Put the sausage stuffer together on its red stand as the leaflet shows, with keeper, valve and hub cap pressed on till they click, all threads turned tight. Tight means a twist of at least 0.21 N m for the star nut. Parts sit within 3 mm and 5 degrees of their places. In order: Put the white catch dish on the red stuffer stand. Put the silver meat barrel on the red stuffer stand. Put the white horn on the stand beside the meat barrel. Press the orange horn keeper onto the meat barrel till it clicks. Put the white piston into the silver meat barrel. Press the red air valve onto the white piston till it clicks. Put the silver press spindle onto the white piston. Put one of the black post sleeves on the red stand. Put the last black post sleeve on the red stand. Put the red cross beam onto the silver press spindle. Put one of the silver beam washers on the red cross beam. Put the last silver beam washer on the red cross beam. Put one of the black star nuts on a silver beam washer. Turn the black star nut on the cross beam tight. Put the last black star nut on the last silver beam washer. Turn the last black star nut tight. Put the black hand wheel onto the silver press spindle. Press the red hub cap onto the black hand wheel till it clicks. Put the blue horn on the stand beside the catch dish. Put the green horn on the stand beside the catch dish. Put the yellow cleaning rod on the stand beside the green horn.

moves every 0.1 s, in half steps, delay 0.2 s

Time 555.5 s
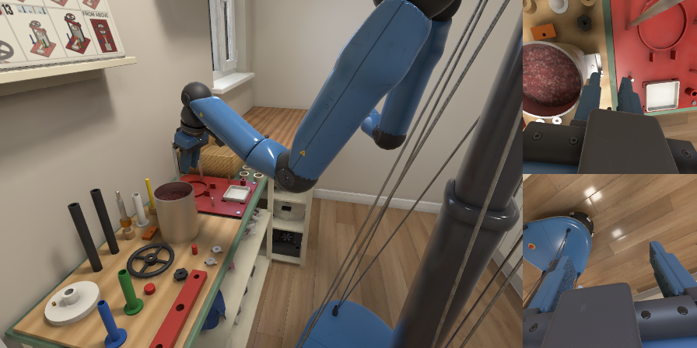C528 R588607533500600500553500585094e604573459 L443592432478596516544495590024e517564379

L492510477486478478500
L497508488490484483500
L499504494493490489500
hold
hold
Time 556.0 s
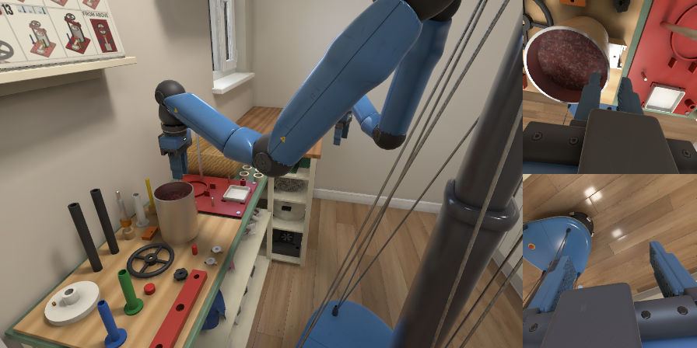C528 R588607533500600500553500585094e604573459 L440594425498600501517499598024e506558384

L502502498
L502514500502502500500
L502530500502504500500
L502540500
L502542500
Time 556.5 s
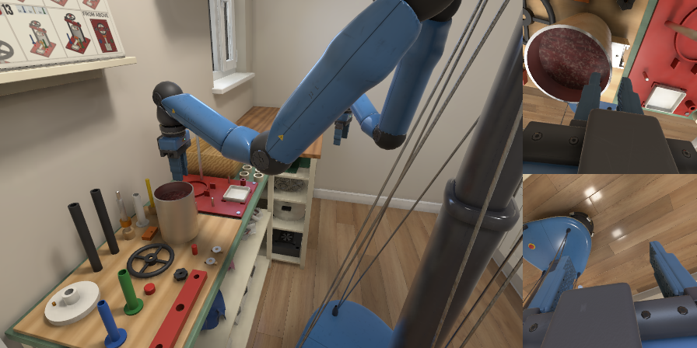C528 R588607533500600500553500585094e604573459 L440596425500600500516500599024e506557384

L500536500
L500526500
L500514500
hold
hold
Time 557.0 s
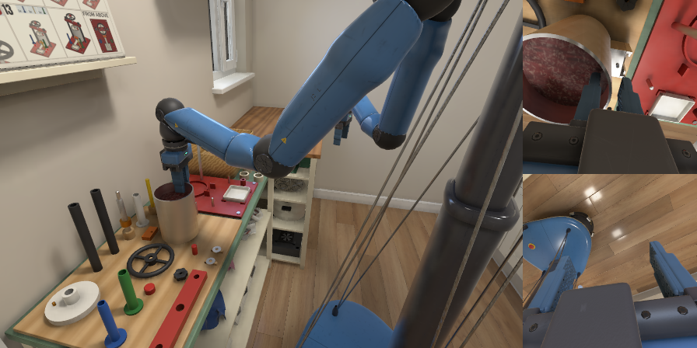C528 R588607533500600500553500585094e604573459 L440606425500600501517499598024e507559383

L500498500500500500476
hold
hold
hold
hold
L502500500
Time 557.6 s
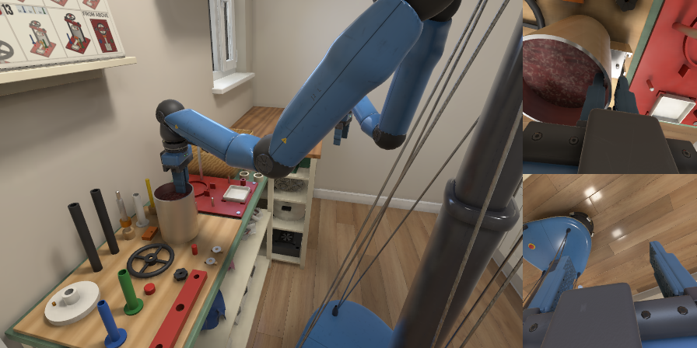C528 R588607533500600500553500585094e604573459 L440606425500600501517499598009e507559383

hold
hold
L502480500
L502462502
L506450515502500504500
L515448526501500510500
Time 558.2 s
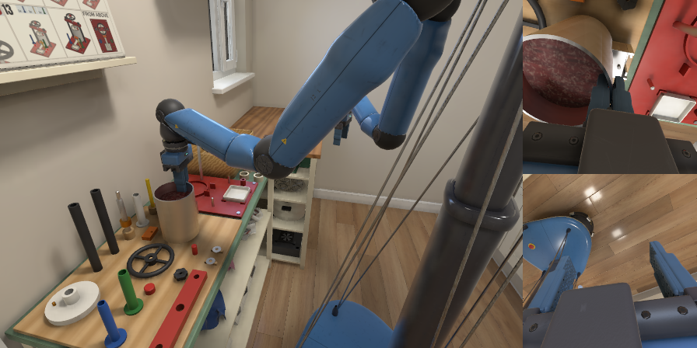C528 R588607533500600500553500585094e604573459 L441605425501600501518499598007e507559382

L532454544503500512500
L542450559505500513500
L545454569505500513500
L544462575507500513500
L546470579509504513500
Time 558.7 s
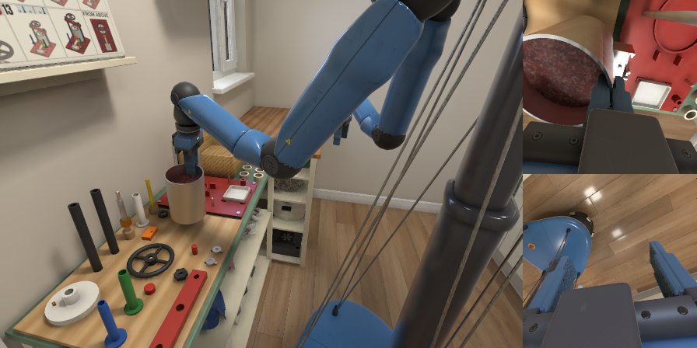C528 R588607533500600500553500585094e604573459 L447595436493599507517494598007e511560385

L542470581508510515500
L535474572502526514500
L525478563499542514500
L517484550495546513500
L512486539493544511500
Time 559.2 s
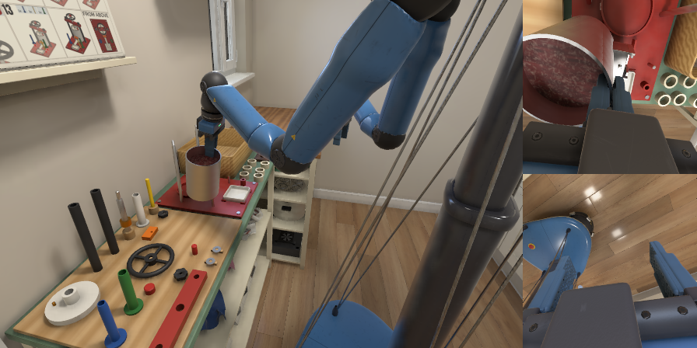C528 R588607533500600500553500585094e604573459 L458590458484597517532489594007e518560391

L505488531493542509500
L501490524493538509500
L498490520493532509500
L498490516493528509500
L497492514493528509500
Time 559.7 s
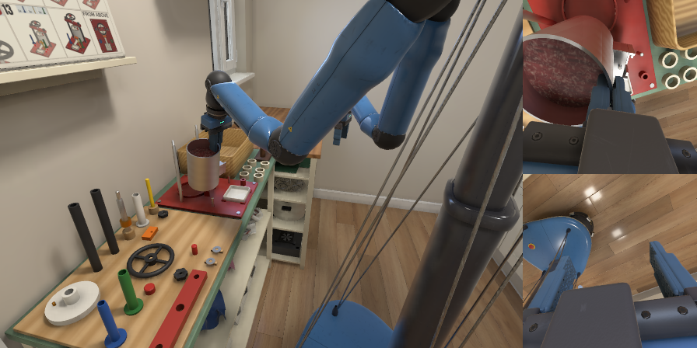C528 R588607533500600500553500585094e604573459 L459590468486597519567495574007e517557396

L495494512491528509500
L491494511491528507500
L489494509493528507500
L487496507493530509500
L485496504491532509500
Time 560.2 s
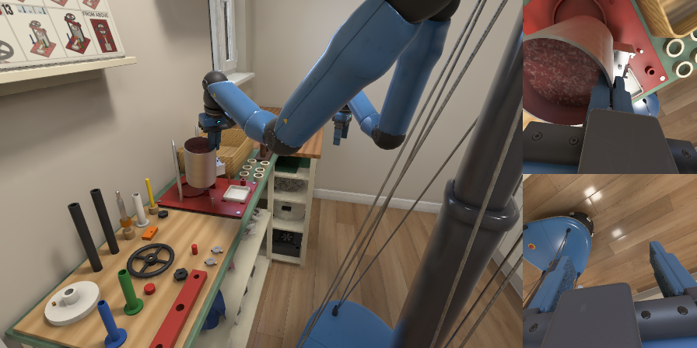C528 R588607533500600500553500585094e604573459 L457592472488598517585501553007e514553401

L484496502489536507500
L484498500489538507500
L482500498489540507500
L480500498487540505500
L480500496488538503500
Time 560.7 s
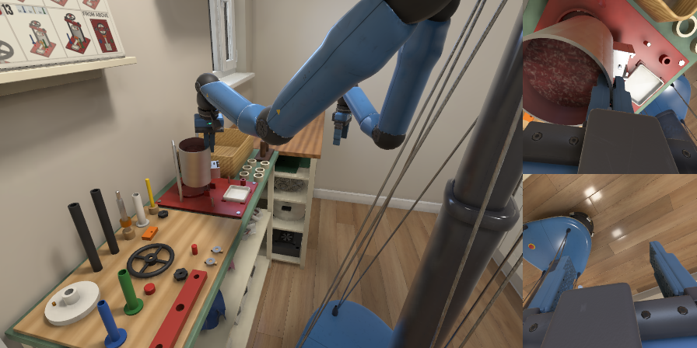C528 R588607533500600500553500585094e604573459 L453595474492599513598506521007e509548405

L485498494490536503500
L487498493490532503500
L487496493492526501500
L488496495494518499500
L490494497496514502500
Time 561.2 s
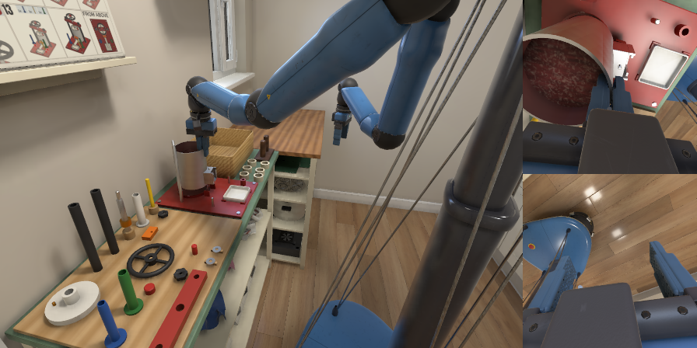C528 R588607533500600500553500585094e604573459 L448598472498600503599502486007e503540410

L494492497498508504500
hold
L502486500
hold
L502488500501500508500
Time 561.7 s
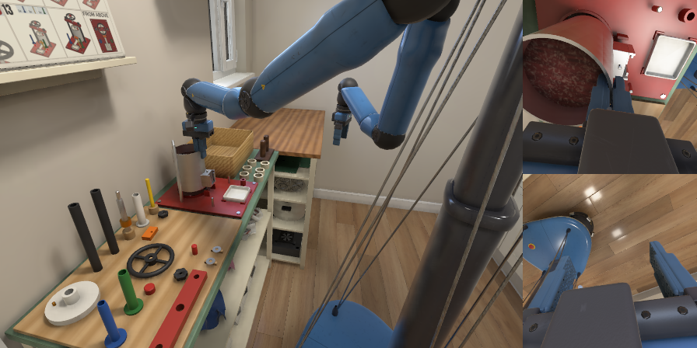C528 R588607533500600500553500585094e604573459 L446600471501600500597499477007e499534412

L500492500
L500498500503500508500
L500500500503500508500
L500500500
L500498500501500506500
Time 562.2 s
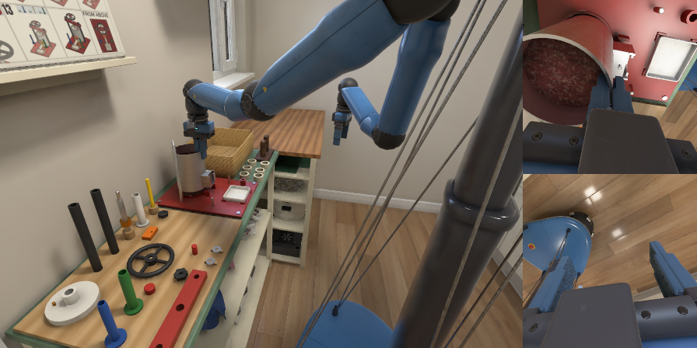C528 R588607533500600500553500585094e604573459 L446601472498600501597502477007e500535412

L500498500
L500500500
L502500500
L500498500
L502500500
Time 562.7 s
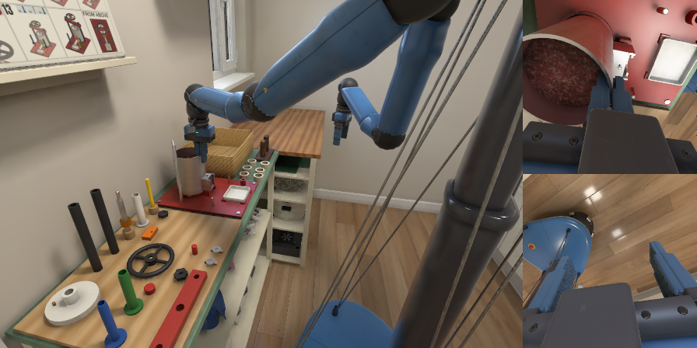C528 R588607533500600500553500585094e604573459 L446604472498600501597503477007e500536411

L502500500
L502498500
hold
hold
hold
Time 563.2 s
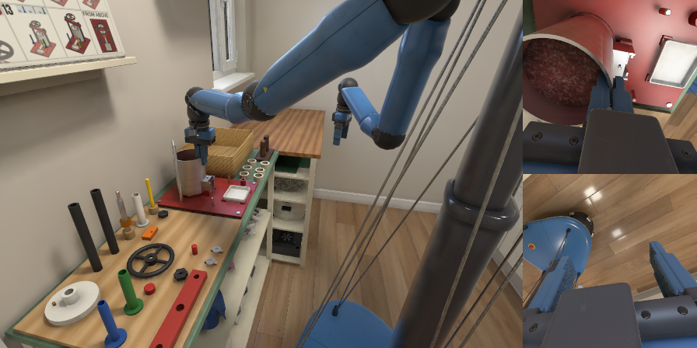C528 R588607533500600500553500585094e604573459 L446606472497600501597503477007e500535412

L502488498
hold
hold
hold
L504486498502500504500
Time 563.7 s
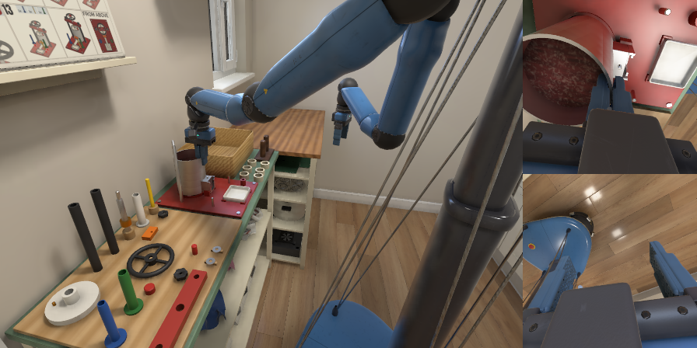C528 R588607533500600500553500585094e604573459 L446606472497600501597503477007e501536411

hold
hold
hold
L502496498500500500510
hold
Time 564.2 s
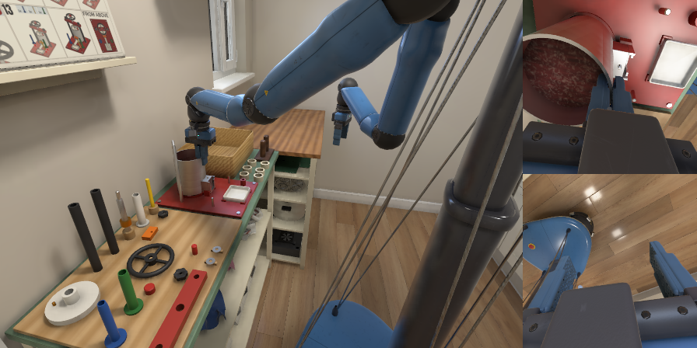C528 R588607533500600500553500585094e604573459 L446606471496600501597504477007e501537411

hold
L504496498
hold
hold
hold
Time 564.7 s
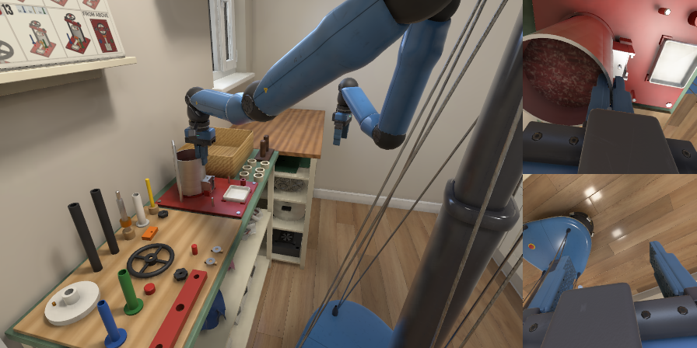C528 R588607533500600500553500585094e604573459 L446606472497600501597503477009e500536411

L502490498498500500500
L498470500
L497460494498504502500
L498462478497508508523
L498472458494514519500
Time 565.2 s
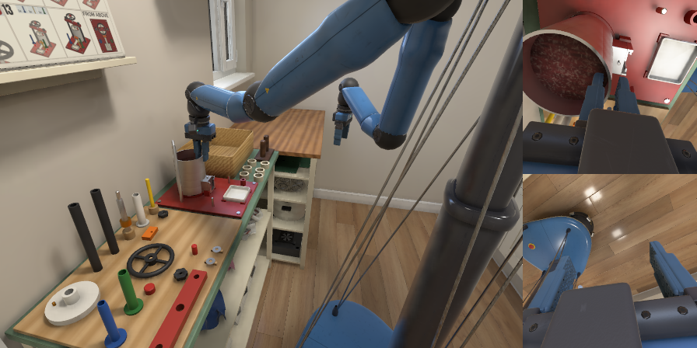C528 R588607533500600500553500585094e604573459 L446601471496600501597504476017e501536411

L497484437487522529500
L495496431480530538500
L491502435473536543500
L488510440467538547500
L486514446465536549500
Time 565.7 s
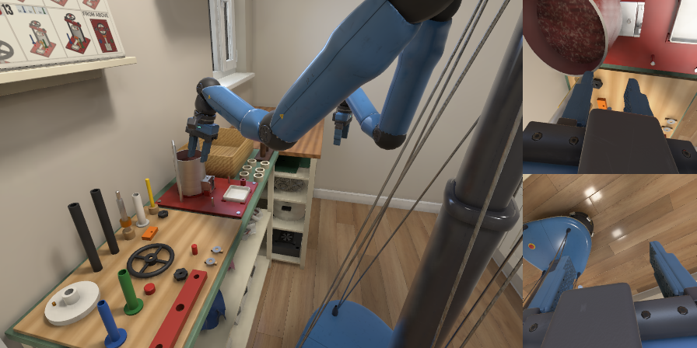C528 R588607533500600500553500585094e604573459 L444596456467594491584526452040e514554400

L485518448461536548500
L485520450457534546500
L485526450453528545500
L487530450451526545500
L487536450451522541500
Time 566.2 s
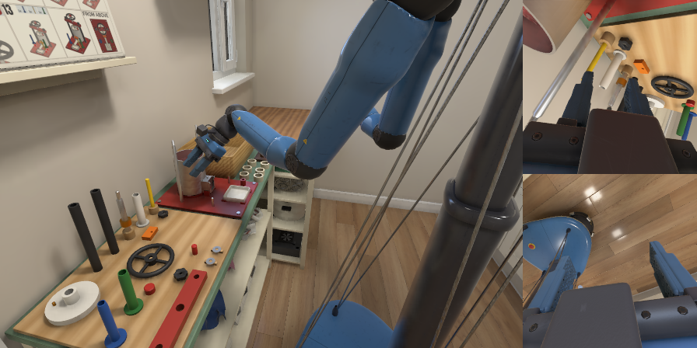C528 R588607533500600500553500585094e604573459 L440600443430568479553531421040e526564390

L487540452454518537500
L489540455458512534500
L491538457465508528500
L492534463474506519500
L495528471485504510500
